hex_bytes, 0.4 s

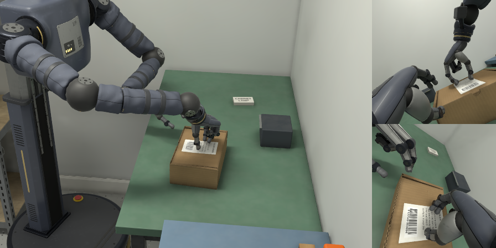R 71 887 1398, 1 100 1, 59 -2 81, 38, tips 14 20 124, 24 73 126, 6 74 125, -10 40 66, -21 39 60. L -16 867 1510, 69 62 -38, -64 76 10, 49, tips 15 -15 124, 24 -79 126, 6 -79 125, -10 -40 66, -21 -39 59. Base. Camera 1785, 1 50 86, 100 -2 0

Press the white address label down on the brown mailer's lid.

82E7EA87280780A8019AE80080080080080080080080080080080080080080080045C76D77A4E071294579B800800800800800800800800800800800800800800800800800800
